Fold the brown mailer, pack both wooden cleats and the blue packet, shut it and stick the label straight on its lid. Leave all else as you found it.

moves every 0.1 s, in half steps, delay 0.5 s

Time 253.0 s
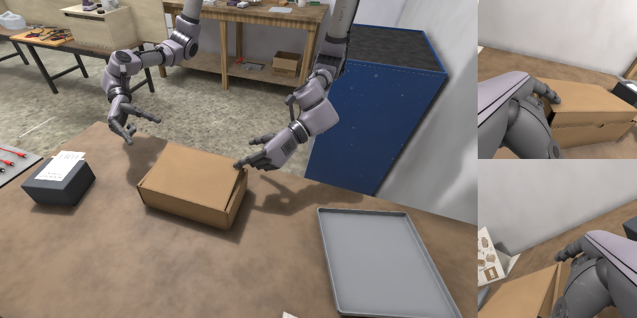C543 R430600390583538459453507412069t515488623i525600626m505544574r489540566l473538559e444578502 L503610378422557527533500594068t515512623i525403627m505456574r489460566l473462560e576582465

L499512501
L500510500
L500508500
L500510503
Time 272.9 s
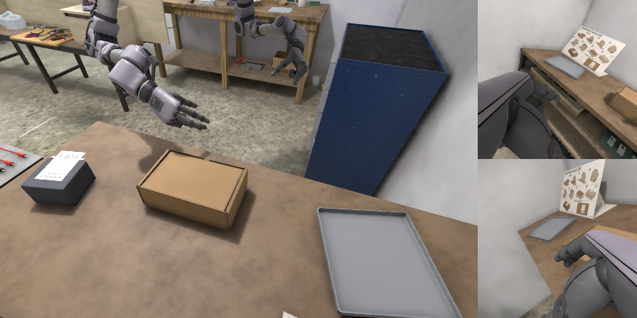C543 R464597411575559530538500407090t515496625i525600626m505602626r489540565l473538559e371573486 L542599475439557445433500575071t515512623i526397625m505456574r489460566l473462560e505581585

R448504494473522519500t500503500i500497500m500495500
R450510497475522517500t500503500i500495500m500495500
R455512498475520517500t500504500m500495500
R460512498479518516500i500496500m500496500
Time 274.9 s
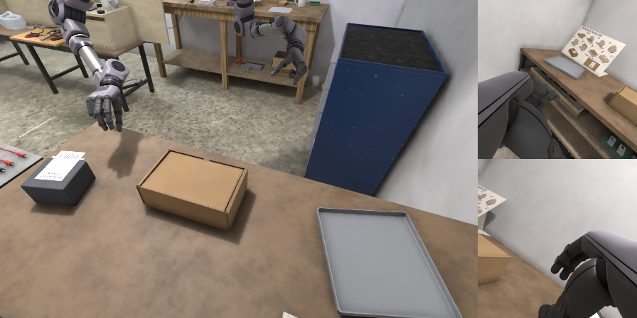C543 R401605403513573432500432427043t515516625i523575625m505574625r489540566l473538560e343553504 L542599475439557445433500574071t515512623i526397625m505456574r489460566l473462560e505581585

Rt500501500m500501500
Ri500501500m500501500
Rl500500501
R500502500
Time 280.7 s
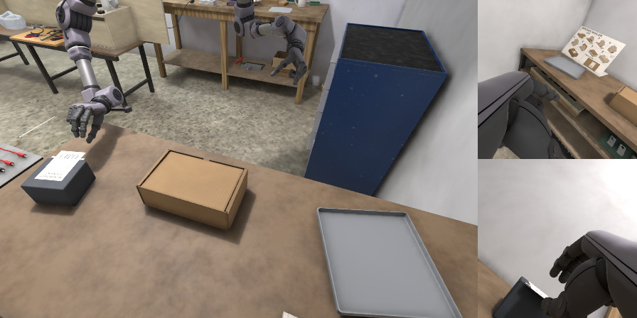C543 R379613402493550414504414450030t515525625i522569625m505569625r489540566l473538560e347557504 L542599475439557445433500574071t515512623i526397625m505456574r489460566l473462560e505581585

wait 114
R500502497m500499500
R491508486
R483514475500504500500i500499500
R478514468500506500500
R480514469501506499500
R485512469t500501500m500499500
R491510469i500499500
R497506469t500505499i500497499m500498499l500500499
R498506470t499501500i500499500m500499500
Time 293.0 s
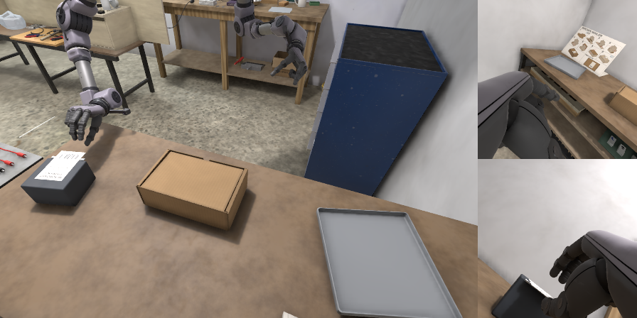C543 R377614399492550414503414450029t515525625i522569625m505569625r489540566l473538560e348558502 L542599475439557445433500574071t515512623i526397625m505456574r489460566l473462560e505581585

R498504482
hold
Rl500500501
Rt500501500
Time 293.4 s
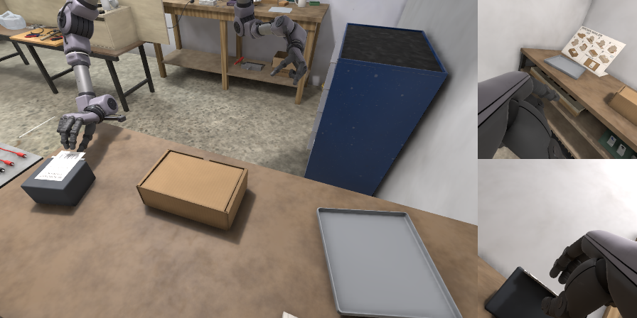C543 R374617393491550414502414450028t516525625i522568625m505568625r489540566l473538560e350560497 L542599475439557445433500574071t515512623i526397625m505456574r489460566l473462560e505581585

Rt501507498i500496499m500497499r500500499l500500499
Rt500502500i500498500m500499500r500501500l500500499
Rt500504499i500498499m500499499r500501500
Rt501514496i499494498m500494498r500500498l500500499
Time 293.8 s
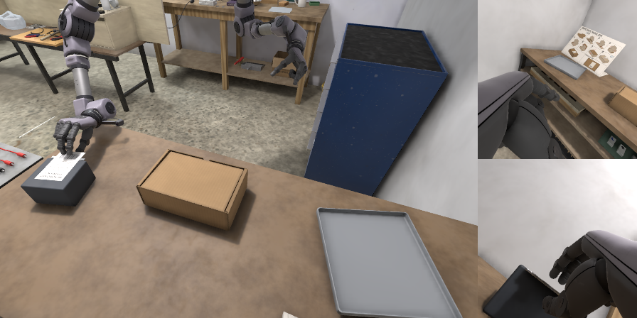C543 R374618389491550414502414449026t515527624i522567625m505567625r489540566l473538559e352561494 L542599475439557445433500574071t515512623i526397625m505456574r489460566l473462560e505581585

Rt500500501i500498501m500498501r500499500l500500501
Rt500504499i500499500m500499500l500500501
Rt502517493i499491497m500492496r500500498l500500499
Rt500498501i500499500m500499501r500500501l500500501
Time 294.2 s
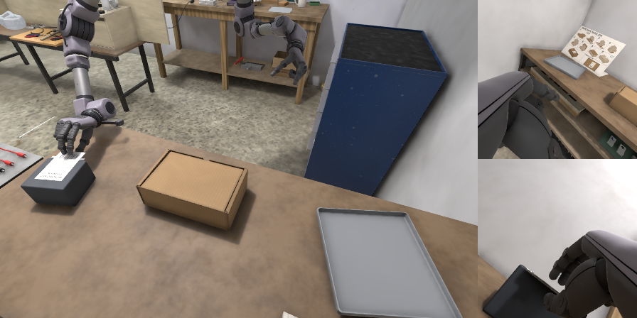C543 R374618389490550414502414449020t515530624i522565625m505565625r489540566l473538559e352561495 L542599475439557445433500574071t515512623i526397625m505456574r489460566l473462560e505581585

Rt500496502m500501501r500500501l500500501
Rt501509497i500494498m500496499r500500499l500500499
Rt503527486i499486494m500487493r500500497l500500497
Rr500500497
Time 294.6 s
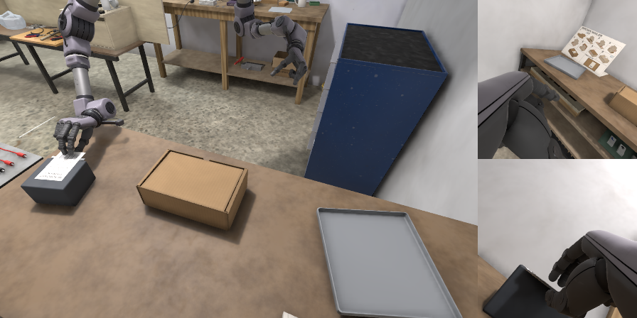C543 R374618389490550414502414449010t515537623i522561624m505562624r489540565l473538559e352561495 L542599475439557445433500574071t515512623i526397625m505456574r489460566l473462560e505581585

Rt505528482i499483492m500486492r500500497l500500498
Rt505526484r500500497l500500498
Rt505527484i498481492m500484493r500500497l500500498
Rm500484492r500501497l500500498
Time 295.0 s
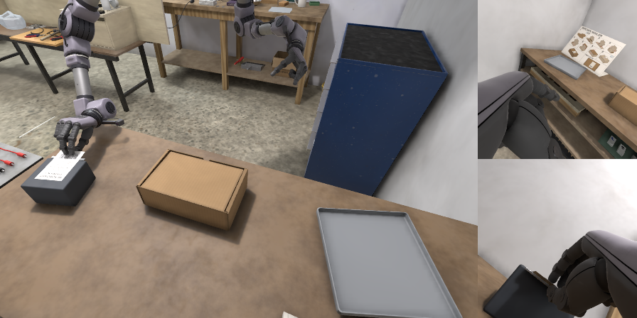C543 R374618389490550414502414449000t516543621i521558624m505557623r489540564l473538559e352561495 L542599475439557445433500574071t515512623i526397625m505456574r489460566l473462560e505581585

Rr500501497l500501498
Rl500501498
Ri498481491r500501498l500501498
hold
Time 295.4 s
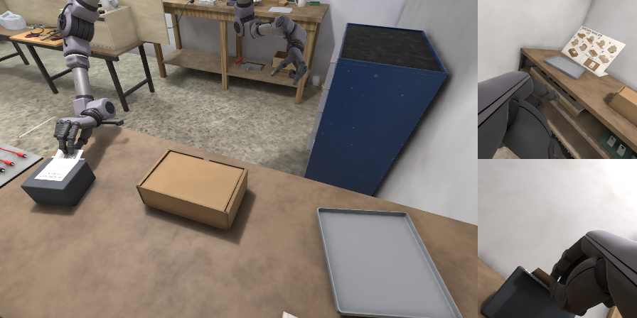C543 R374617388490550414502413450000t516546620i521557623m505557622r489540560l473538556e351561495 L542599475439557445433500574071t515512623i526397625m505456574r489460566l473462560e505581585

hold
Rr500501500l500501499
hold
hold
hold
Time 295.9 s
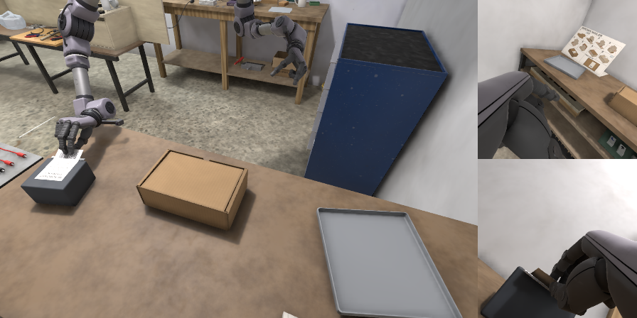C543 R374617389490549414502413450000t516546620i521557624m505556623r488541556l473539552e351561495 L542599475439557445433500574071t515512623i526397625m505456574r489460566l473462560e505581585

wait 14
Rt505526485i498480490m500484491l500501500
R500504500
R500494500
R500484500
R500476503t505528483i498479490m500483491
R501470504500500500500
R500462503
R499452499
R500444500
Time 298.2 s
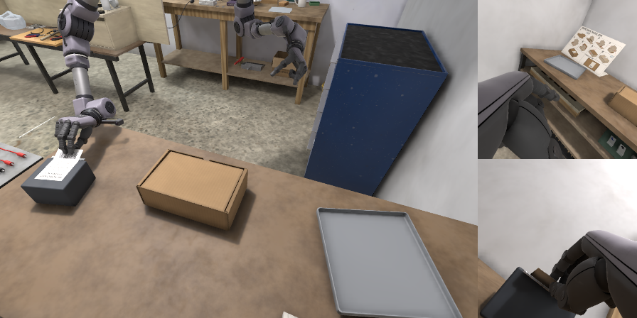C543 R374616388490550414502413450000t516546620i521556623m505555622r488543556l472541551e351561495 L542599475439557445433500574071t515512623i526397625m505456574r489460566l473462560e505581585

R500436500
R500434500
R500432497
R501432499
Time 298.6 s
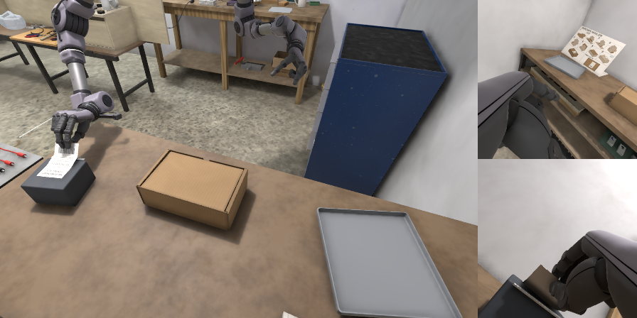C543 R374610389490550414502414450000t516546620i521556624m505554623r488543556l472541551e346556495 L542599475439557445433500574071t515512623i526397625m505456574r489460566l473462560e505581585

R507438498
R541454492499502501500t505527484i498478489
R580470483499504501500
R603482480499506499500
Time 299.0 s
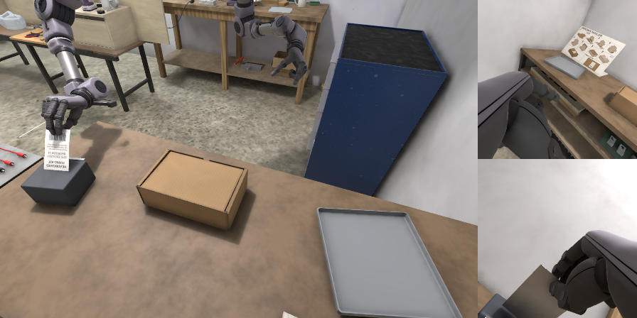C543 R374597389491550414502414449000t516546620i521556624m505554623r488543556l472541551e338546493 L542599475439557445433500574071t515512623i526397625m505456574r489460566l473462560e505581585

R604486481
R604488481499502499500
R606492482500502497500
R607496484
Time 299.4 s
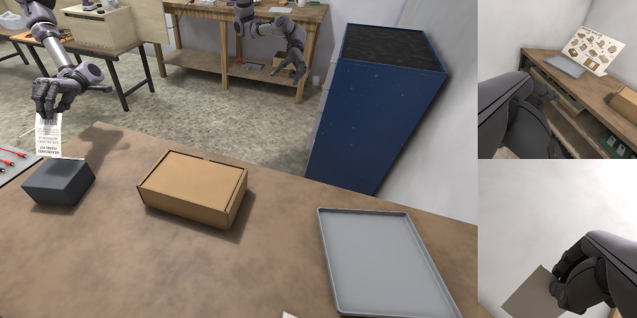C543 R377585388490550414502414449000t516546620i521556624m505554623r488543556l472541551e333536487 L541599475439557445433500574071t515512623i526397625m505456574r489460566l473462560e505581585

R606498482501500499500
R604496478500504500500
R604494472501506501500
R604496470501508501500
